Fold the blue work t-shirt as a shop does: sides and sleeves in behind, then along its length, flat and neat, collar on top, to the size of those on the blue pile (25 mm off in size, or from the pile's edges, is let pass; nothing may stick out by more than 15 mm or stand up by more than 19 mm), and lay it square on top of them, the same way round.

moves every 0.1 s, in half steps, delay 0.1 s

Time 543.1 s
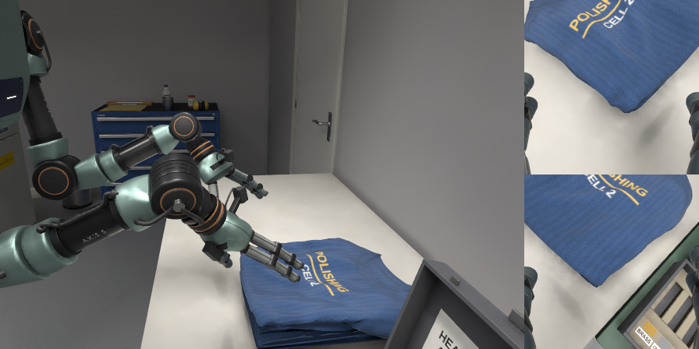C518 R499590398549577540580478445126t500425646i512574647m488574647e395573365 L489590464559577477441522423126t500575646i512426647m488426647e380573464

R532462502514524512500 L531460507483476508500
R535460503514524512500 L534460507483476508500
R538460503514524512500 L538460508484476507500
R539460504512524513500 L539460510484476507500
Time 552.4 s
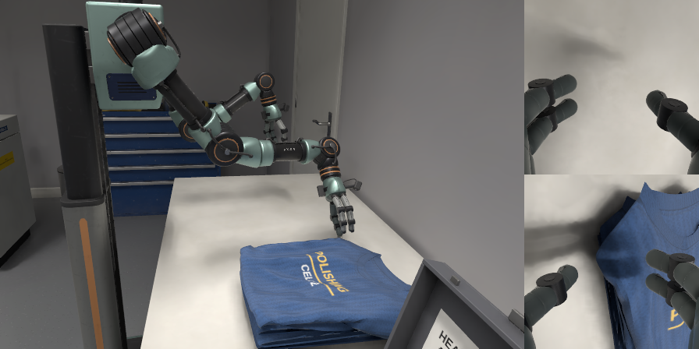C518 R557618488518580443507441420058t500462646i512537647m488538646e473559493 L517583609526596497549484415060t500539646i512463647m488462646e435567594

R495526480493500498500
R496522481494500500500
R498516483496502498500
R498506483
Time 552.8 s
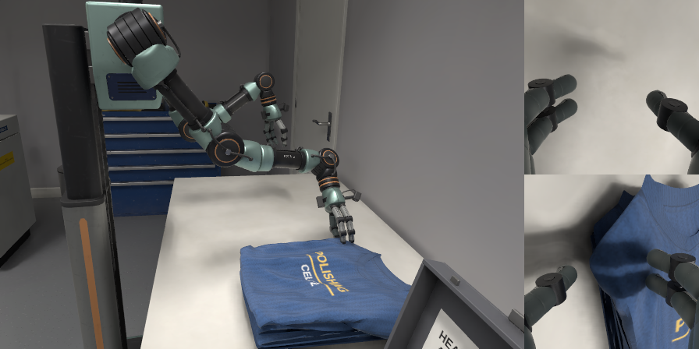C518 R556624484518577439506437423060t500461646i512538647m488538646e474559491 L517583609526596497549483415060t500539646i512463647m488462646e435567594

R499500484
R501498483
R499496482
R501496483
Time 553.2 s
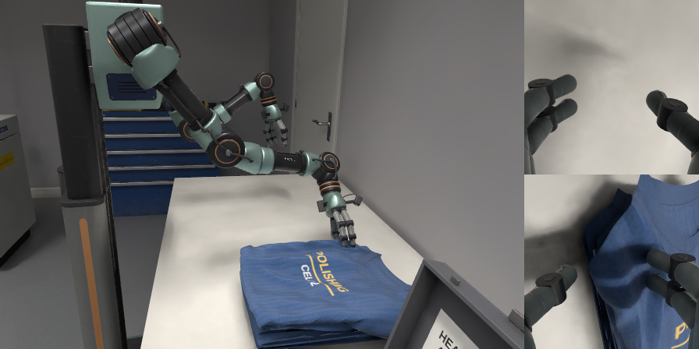C518 R557625480518576438505436423060t500461646i512538647m488538646e474559490 L517583609526596497549483415060t500539646i512463647m488462646e435567594

R500498486
R499498490
hold
hold
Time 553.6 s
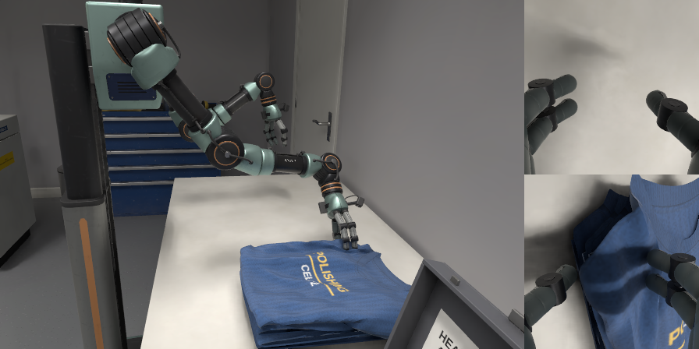C518 R557625477518576438505436423060t500461646i512538647m488538646e474560488 L517583609526596497549483415060t500539646i512463647m488462646e435567594

hold
R497496500t500505500i500495500m500495501
R499496501
R499494501t500505500i500495500m500495500
Rt500505500i500495500m500495500
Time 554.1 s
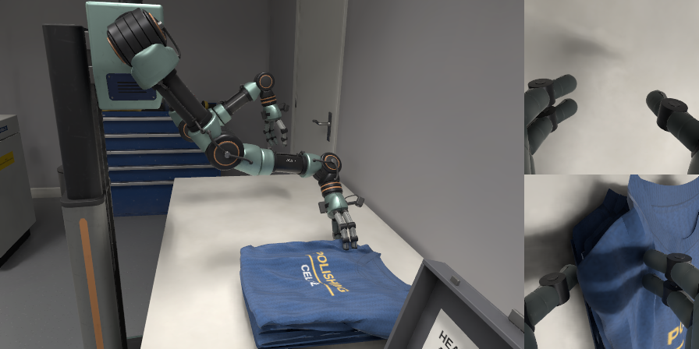C518 R557624478518576438505436423052t500465646i512534647m488534647e474560488 L517583609526596497549483415060t500539646i512463647m488462646e435567594

R497494500t500505500i500495500m500495500
Rt500505500i500495500m500495500
R497494503t500505500i500494500m500495500
Rt500505500i500494500m500495500
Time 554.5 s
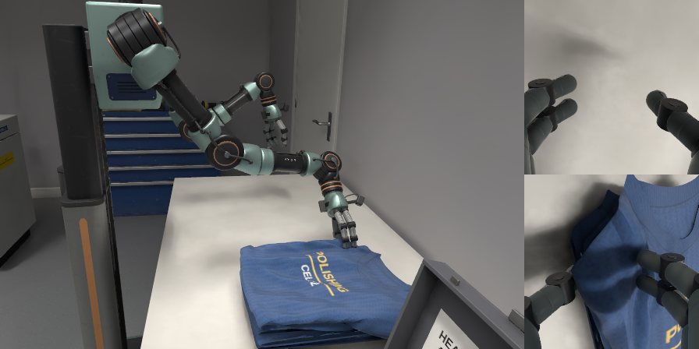C518 R557624478518576438505436423041t500470646i512529647m488528647e473560488 L517583609526596497549483415060t500539646i512463647m488462646e435567594

R497494500t500505500i500494500m500495500
R497494500t500505500i500494500m500495500
Rt500505500i500494500m500495500
R497496503t500505500i500494500m500495500
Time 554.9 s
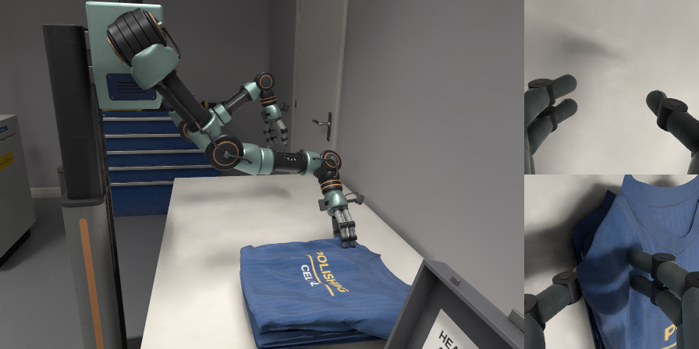C518 R557623478518576438505436423029t500476646i512522647m488523647e473560488 L517583609526596497549483415060t500539646i512463647m488462646e435567594

R497494503t500501500i500494500m500494500
Ri500494500m500494500
R497496500i500494500m500494500
R499494501i500494500m500494500
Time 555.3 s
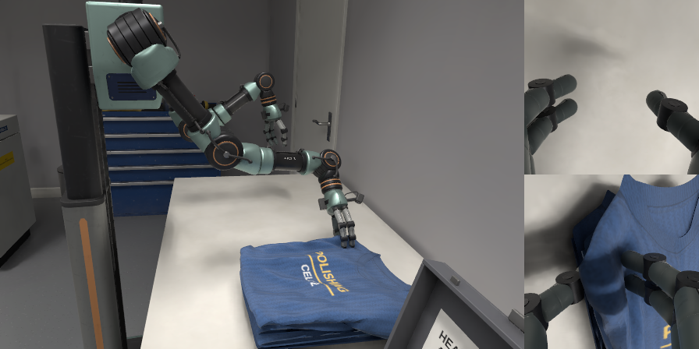C518 R557622479518576438505436423021t500478646i512515647m488517647e473560489 L517583609526596497549483415060t500539646i512463647m488462646e435567594

R499494501i500494499m500493499
R499494501i500493499m500493499
Ri500494499m500493499
Ri500495500m500494500
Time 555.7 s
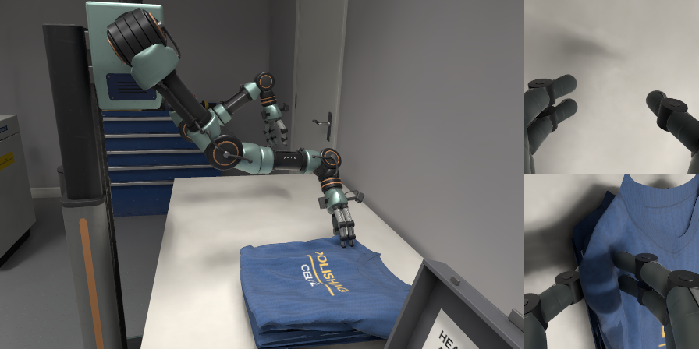C518 R557622479518576438505436423015t500477646i512508647m488511647e473560489 L517583609526596497549484415060t500539646i512463647m488462646e435567594

Ri500495500m500494500
R497498500i500495500m500494499
Ri500495500m500493499
Rt500501500i500498500m500495499
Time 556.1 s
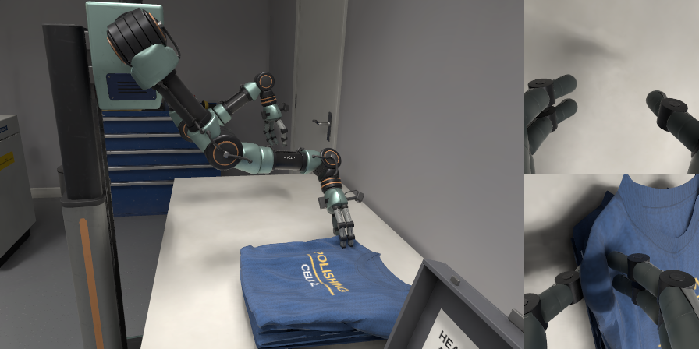C518 R557622479518576438505436423011t500477646i512503647m488507648e473560489 L517583609526596497549483415060t500539646i512463647m488462646e435567594

Rt500512496i500492496m500490495
Rt500523490i500484491m500482490
R496494501t500529485i500479487m500476486
R494488503503498500500t500525488i500481489
R494482505506498500500m500478488
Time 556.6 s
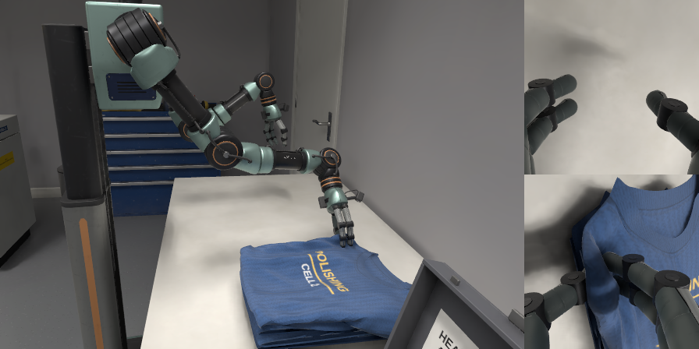C518 R557621479518576438505436423000t500484644i512499645m488504646e473560489 L517583609526596497549484415060t500539646i512463647m488462646e435567594

R494476503506500500500
R493474501507500502500
R493474498508500500500
R492472497508500500500t500523488
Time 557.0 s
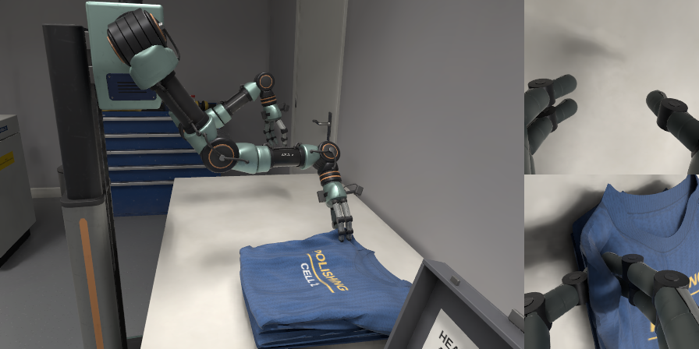C518 R556617480518579442507440421000t500485644i512498645m488504646e470562488 L517583609526596497549483415060t500539646i512463647m488462646e435567594

R490472498508500500500
R489470497510498499500
R489468497510498499500
R490476495506500500500
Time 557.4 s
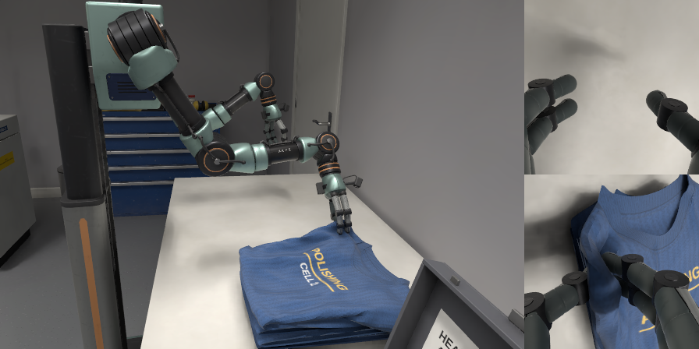C518 R554611480519583448507446416000t500485644i512498645m488504646e467564486 L517583609526596497549483415060t500539646i512463647m488462646e435567594

R494488497
hold
hold
hold
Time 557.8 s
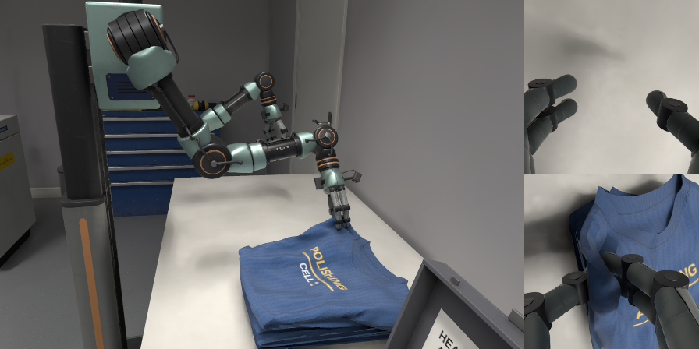C518 R553608479519584450508448415000t500485644i512498645m488504646e466565486 L517583609526596497549484415060t500539646i512463647m488462646e435567594

R497496500
R497496500501500499500
hold
hold
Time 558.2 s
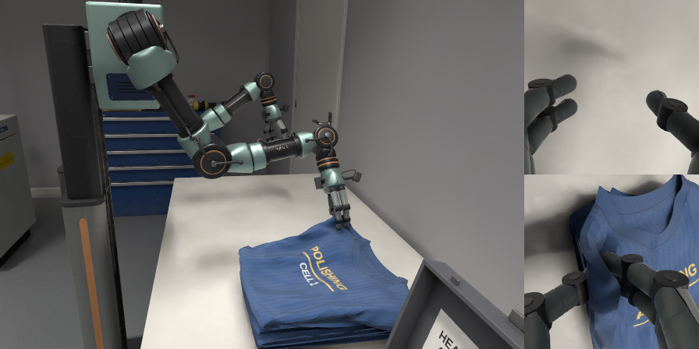C518 R553608479519585450507448415000t500485644i512498645m488504646e466565486 L517583609526596497549484415060t500539646i512463647m488462646e435567594

R491484503507500499500
R484468507516500496500
R478460509519500494500
R476462509517502495500
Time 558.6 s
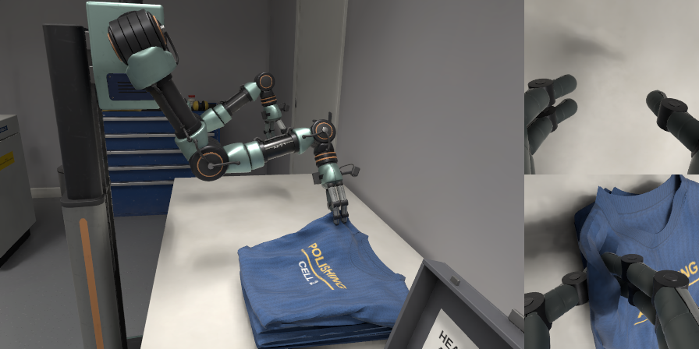C518 R551604480521588457507454411000t500485644i512498645m488504646e464566484 L517583609526596497549484415060t500539646i512463647m488462646e435567594

R477464511519502496500
R476464512519500496500
R474464513517500495500
R473464512517500495500
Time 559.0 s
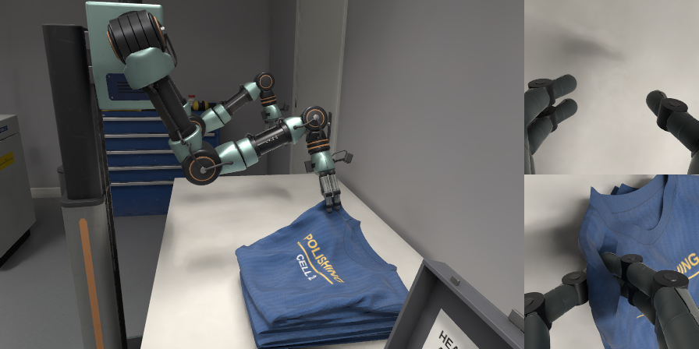C518 R546596484525592470504468405000t500485644i512498645m488503646e459569482 L517583609526596497549484415060t500539646i512463647m488462646e435567594

R471464513521500496500
R470464512524500494500
R470466512524500494500
R468468513526500495500
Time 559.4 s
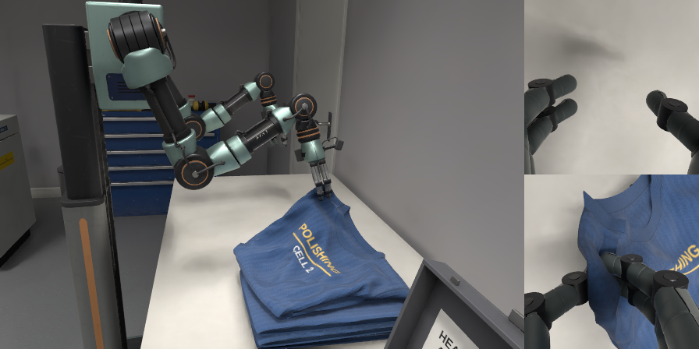C518 R540588487529595486504484401000t500485644i512498645m488503646e455571478 L517583609526596497549483415060t500539646i512463647m488462646e435567594

R467468514526500495500
R466468516526500495500
R464468517526500495500
R466470516524500494500
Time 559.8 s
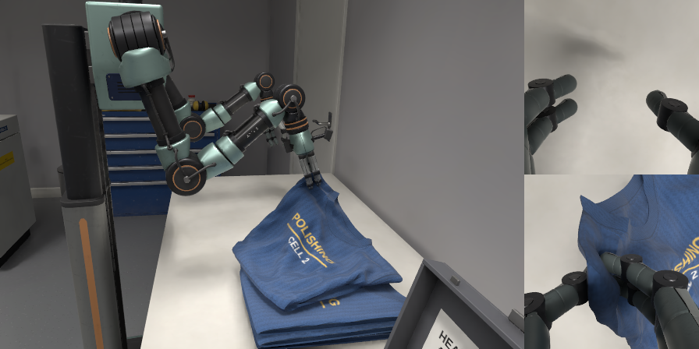C518 R534583490532595502503501400000t500485644i512497645m488503646e452573473 L517583609526596497549483415060t500539646i512463647m488462646e435567594

R477480511516500496500
hold
hold
hold
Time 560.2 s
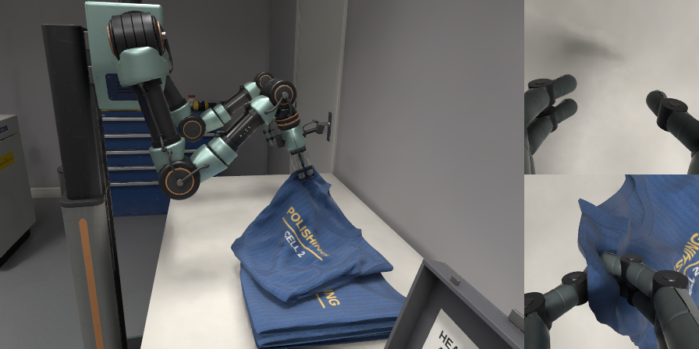C518 R530579492534593511504510401000t500485644i512497645m488503646e449574468 L517583609526596497549484415060t500539646i512463647m488462646e435567594

hold
hold
hold
hold
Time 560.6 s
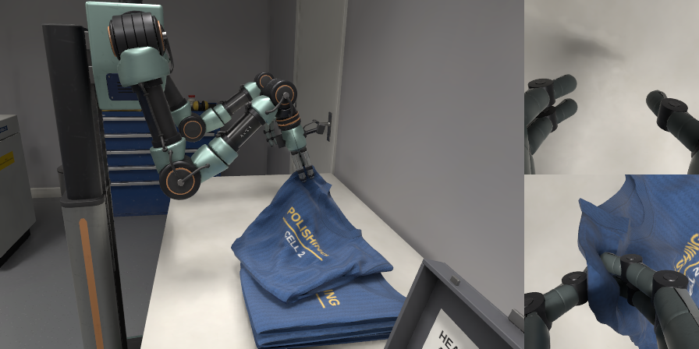C518 R530580492534593511504510401000t500485644i512497645m488503646e449573468 L517583609526596497549484415060t500539646i512463647m488462646e435567594

hold
R497498500 B500500498
B500500490
B500500478
B500500466
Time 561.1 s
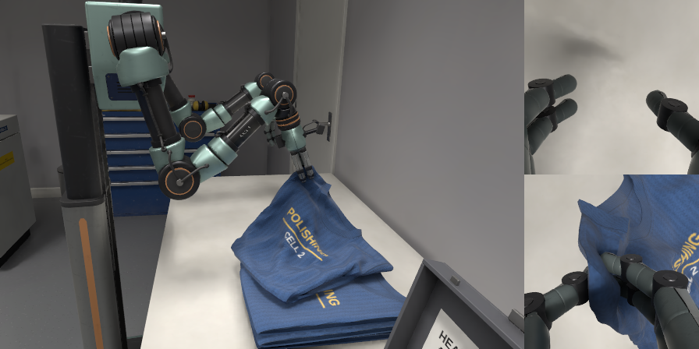C518 R530580491534593510502510401000t500485644i512497645m488503646e449573468 L518583607526596496548483414060t500539646i512462647m488462646e436567593

B500500455
B500500444
B500500437
B500500430
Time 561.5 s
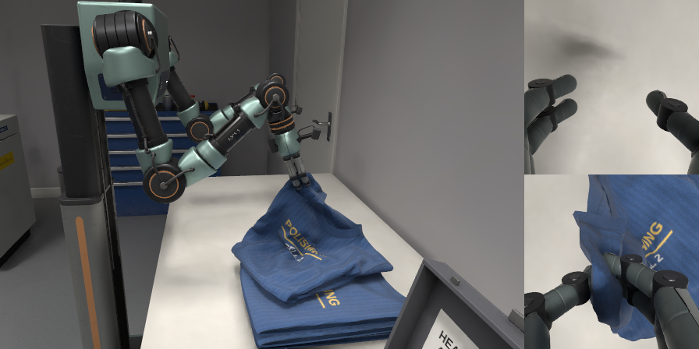C518 R525580474535593506489510401000t500485644i512497645m488503646e441573461 L528583591525596493537483408060t500539646i512462647m488462646e445567588

B500500427
B500500424
B500500423
B500500426
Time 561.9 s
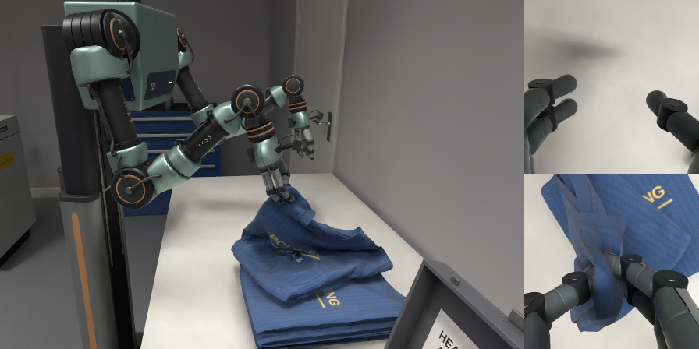C518 R511580447536593498468510406000t500485644i512497645m488503646e427573453 L541583560523596487515484403060t500539646i512462647m488462646e459567576

B500500430
B500500436
B500500444
B500500454
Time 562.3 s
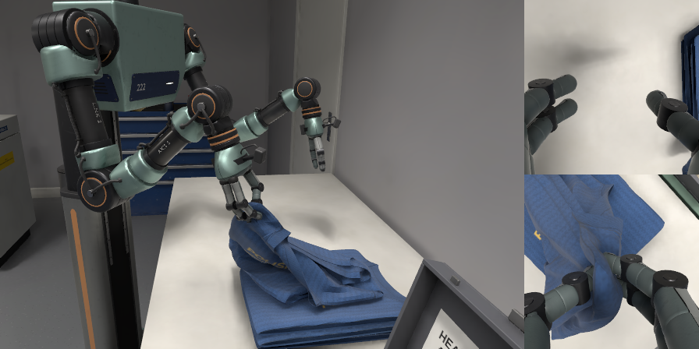C518 R493580424535593490448510415000t500485644i512497645m488502646e412573449 L546583529520596483494484402060t500539646i512462647m488462646e469567562

B500500464
B500500476
B500500488
hold
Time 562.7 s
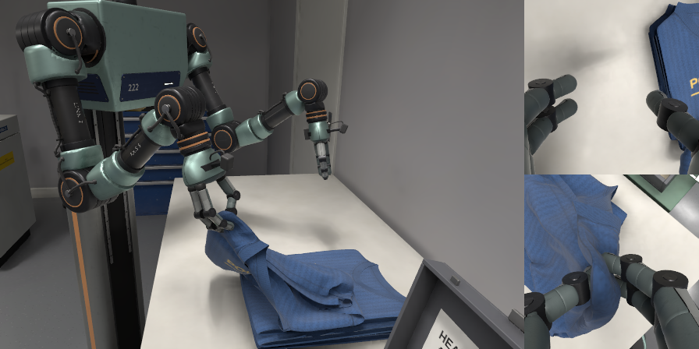C518 R481580414533593486439510421000t500485643i512497645m488502646e404573448 L546583512518596481483484403060t500539646i512462647m488462646e473567553

hold
B500500500
hold
hold
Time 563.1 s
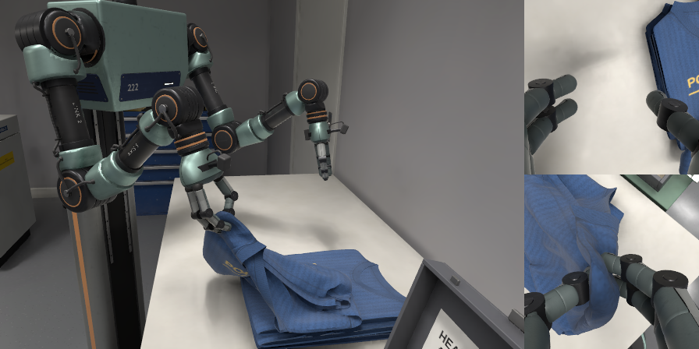C518 R481580414533593486438510422000t500485643i512497645m488502646e403573448 L546583511518596480482483403060t500539646i512462647m488462646e474567553

hold
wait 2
L488498490494502503500
L475496477486504505500
L466496466480506508500
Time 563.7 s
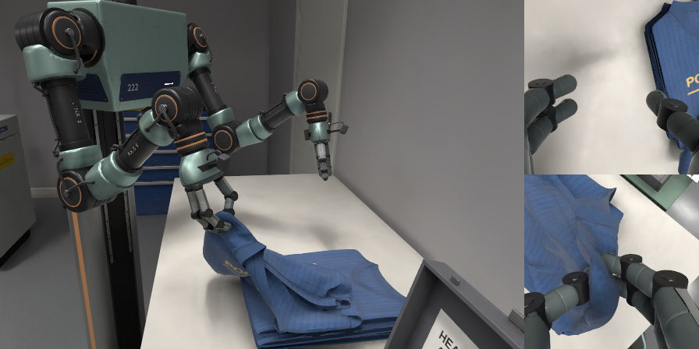C518 R481580414533593486438510422000t500485643i512497645m488502646e403573448 L545583510517596479482482403060t500539646i512462647m488462646e473567553

L462496465477508511500
L457498460476510512500
L456498456474510510500
L453498453473510512500
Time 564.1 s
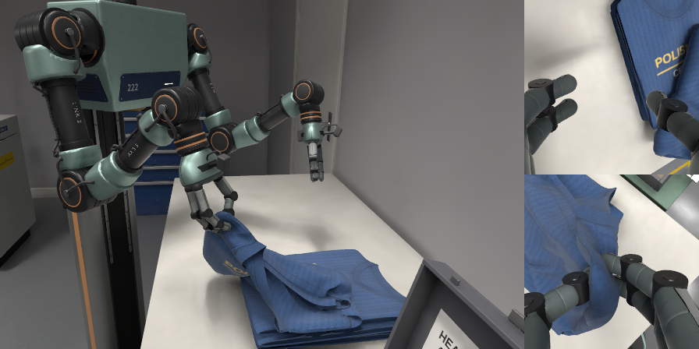C518 R481580414533593486438510422000t500485643i512497645m488502646e403573448 L536583500507592460478463410060t500539646i512462647m488462646e469569554

L452498452471510513500
L453496453471510513500
L452498455471510513500
L458498458473508512500
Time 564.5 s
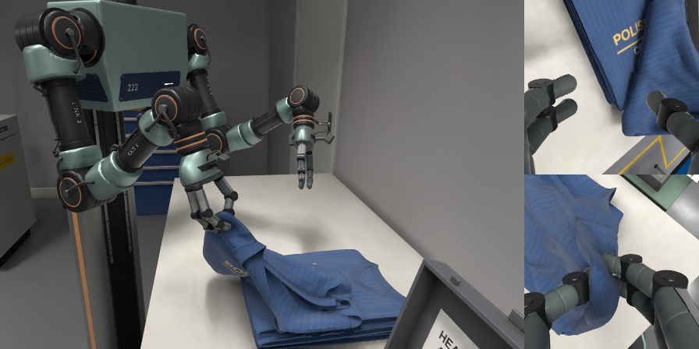C518 R481580414533593486438510422000t500485643i512497645m488502646e403573448 L527582491497583444476445420060t500539646i512462647m488462646e465571554

L462498462476508509500
L467498468478508509500
L473498474483506508500
L484498485
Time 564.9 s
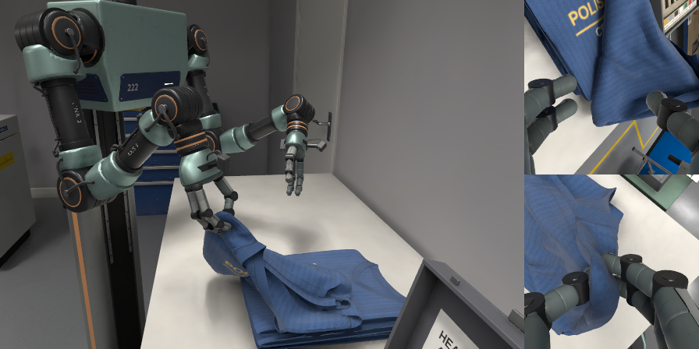C518 R481580414533593486438510422000t500485643i512497645m488502646e403573448 L519582482487571431477430433060t500539646i512462647m488462646e460572553

hold
hold
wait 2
L499500501
hold
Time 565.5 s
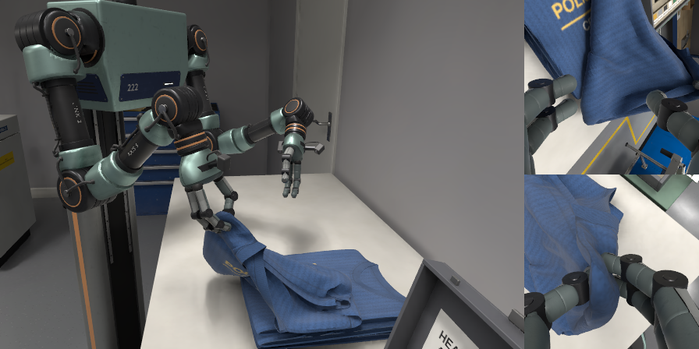C518 R481580414533593486438510422000t500485643i512497645m488502646e403573448 L517582479485568428477427436060t500539646i512462647m488462646e459572553

hold
hold
R497502500 L509500516507496499500
R497508497500500503500 L520502533517490498500
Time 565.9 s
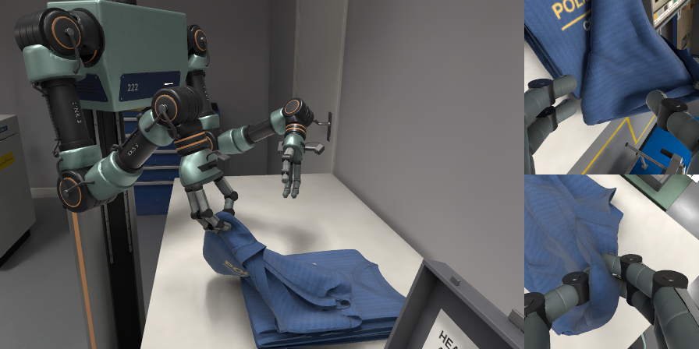C518 R481580414533593486438510422000t500485643i512497645m488502646e403573448 L517582480485568428477427435060t500539646i512462647m488462646e459572553

R497510497500498506500 L525504545523486498500
R497512497500498506500 L530506549526484498500
R497514497501498507500 L535508558531484498500
R496516496501498507500 L536506559533482497500
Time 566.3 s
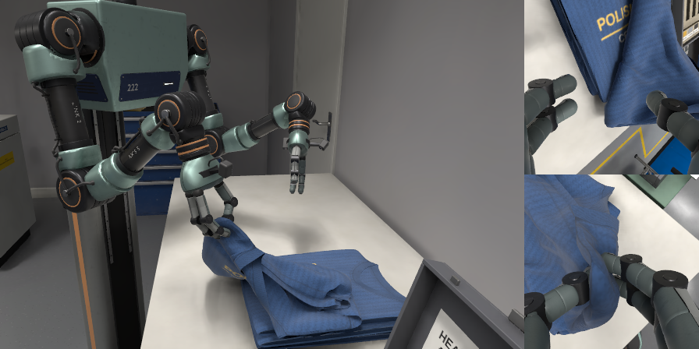C518 R480583413530595486439508421000t500485643i512497645m488502646e403573447 L524584490493580440484440421060t500539646i512462647m488462646e462572556

R496516496500500506500 L538508561534480495500
R496516496500500506500 L536508559534482495500
R497514497501498507500 L534508556533484497500
R499512496500498506500 L534506553530484497500
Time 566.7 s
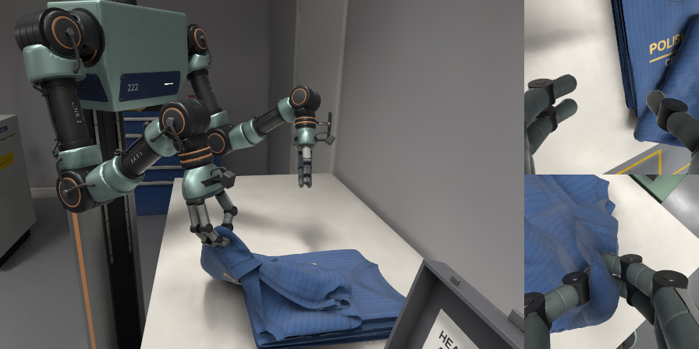C518 R480587412525596487439505421000t500485643i512497645m488502646e404573447 L532587504502593462495462408060t500539646i512462647m488462646e467570557

R499512496500500506500 L528506545527486497500
R496510498 L521504537521488496500
R496504498 L512502522511492498500
R497500500500498500500
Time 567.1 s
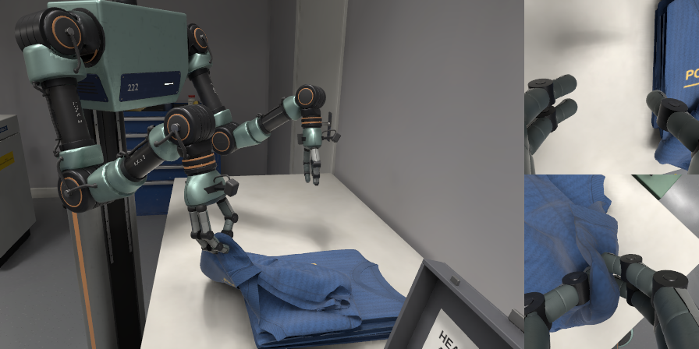C518 R480589411522597487440503420000t500485643i512497645m488502646e404573446 L538588513507598479504479402060t500539646i512462647m488462646e471569556

hold
hold
L497498500
hold
hold
L497498500
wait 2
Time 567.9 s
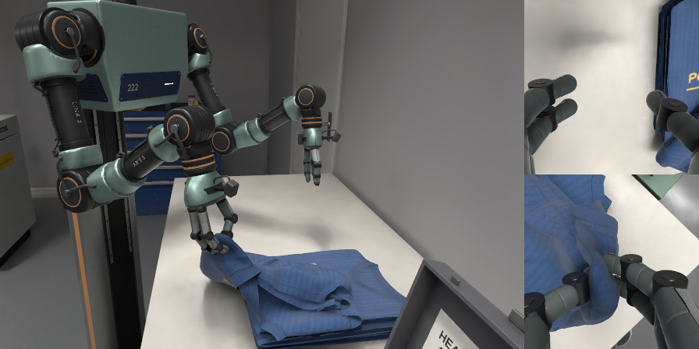C518 R480589411522597488440503420000t500485643i512497645m488502646e404573446 L538588513507598480504479402060t500539646i512462647m488462646e471569556

hold
B500500502
B500500509
B500500518
R499498501 B500500528
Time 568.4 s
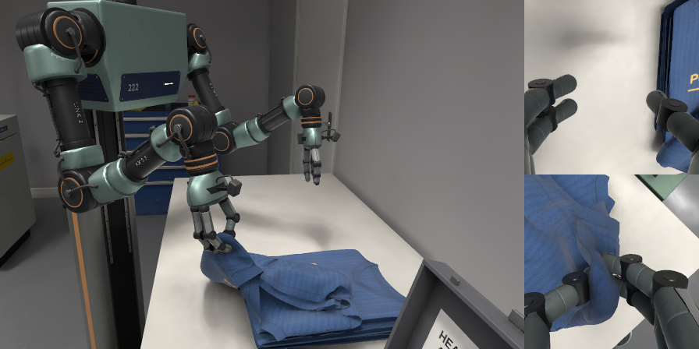C518 R482590412522597488442503419000t500485643i512497645m488502646e405573446 L538588515508598480506480402060t500539646i512462647m488462646e471569557

B500500537
B500500546
B500500553
B500500561
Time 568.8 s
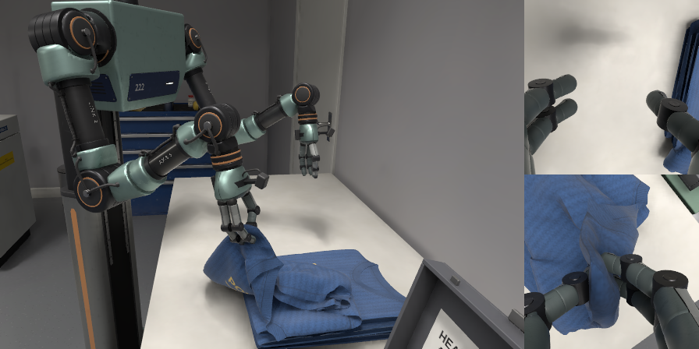C518 R494590423523597491452503412000t500485643i512497645m488502646e413573447 L538588532510598481518479404060t500539646i512462647m488462646e466569564

B500500565
B500500572
B500500576
B500500578
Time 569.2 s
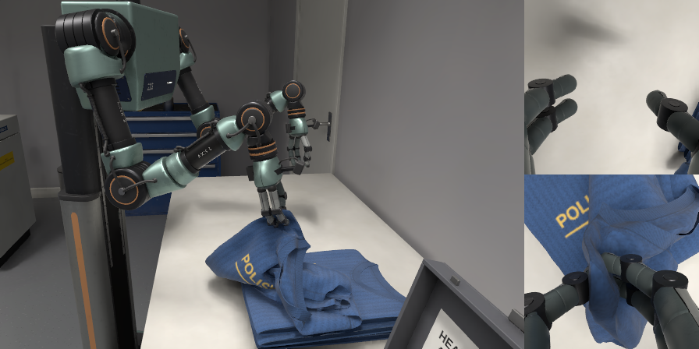C518 R512590445525597496471503404000t500485643i512497645m488502646e427573452 L533588561514598483537479409060t500539646i512462647m488462646e456569577

B500500579
B500500581
B500500580
B500500578
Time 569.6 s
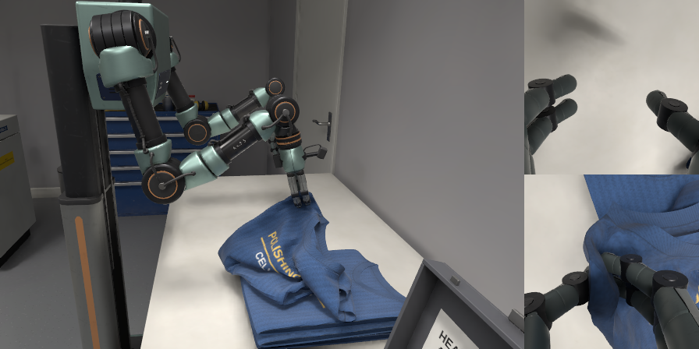C518 R527590475525597502495503400000t500485643i512497645m488501645e443573460 L519588592517598487558479421060t500539646i512462647m488462646e441569589

B500500572
B500500570
B500500566
B500500559
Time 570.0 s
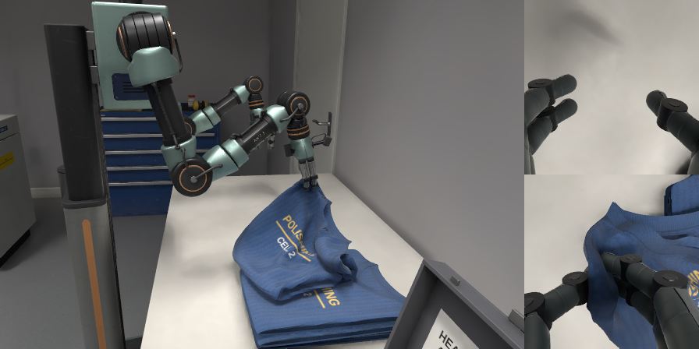C518 R534590504524597507517503402000t500485643i512497644m488501645e455573472 L500588617520598491574479436060t500539646i512462647m488462646e424569597

B500500551
B500500542
Rm500481489 B500500534
B500500525
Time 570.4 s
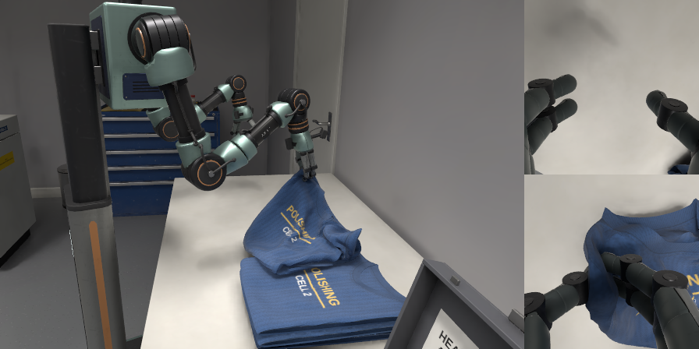C518 R535590524523597510531503405000t500485643i512497644m488501645e462573482 L484588631521598494582479447060t500539646i512462647m488462646e412569600

B500500516
hold
hold
hold
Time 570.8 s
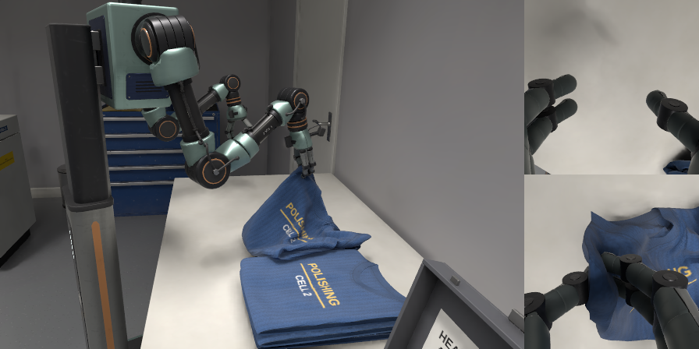C518 R534590530522597511535503406000t500485643i512497644m488501645e464573485 L480588634521598495584479451060t500539646i512462647m488462646e408569601

B500500500
hold
hold
hold
hold
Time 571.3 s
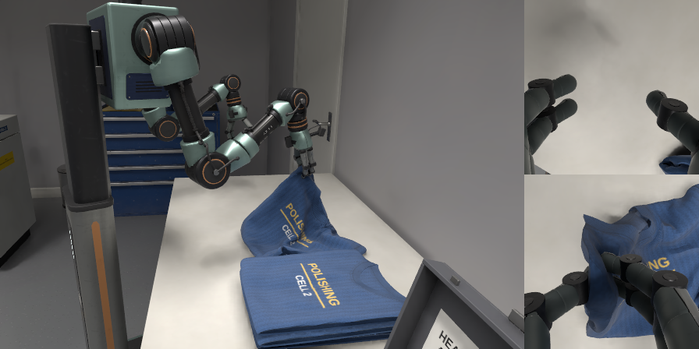C518 R535590530522597512535503406000t500485643i512497644m488501645e464573485 L480588634521598495585479451060t500539646i512462647m488462646e408569601

hold
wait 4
R507520516496500501500
R516542532492500500500
R519550537490498501500
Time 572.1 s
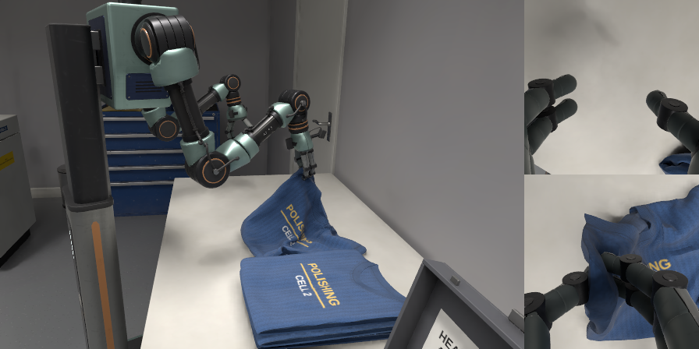C518 R536593532522597510535501406000t500485643i512497644m488501645e464573487 L480588634521598495585479451060t500539646i512462647m488462646e408569601

R519546537490498501500
R517546536490500498500
R516544534490500498500
R514544533492500500500
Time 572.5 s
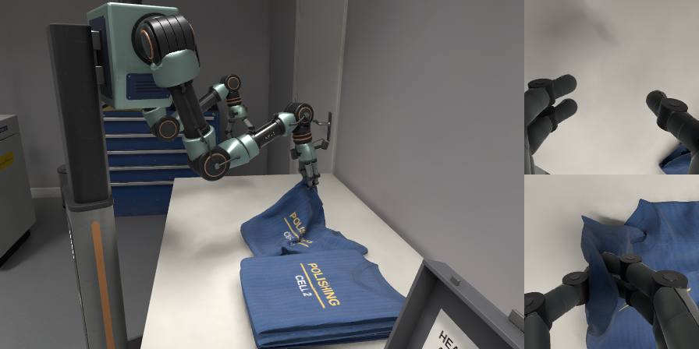C518 R540604540521598502536494407000t500485643i512497644m488501645e463571498 L480588634521598495585479451060t500539646i512462647m488462646e408569601

R513542534492498500500
R513540534492498500500
R512540536493498501500
R513540537493498501500
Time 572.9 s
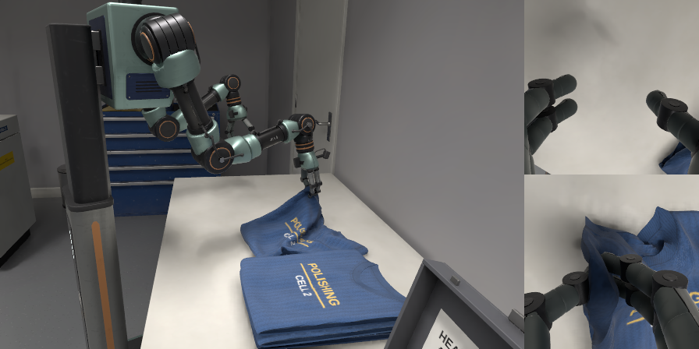C518 R544613548520598496537488408000t500485643i512497644m488501645e465568506 L480588634521598495585479451060t500539646i512462647m488462646e408569601

R511540539493498501500
R510538534494498503500
R509536533494498503500
R506534527493498501500
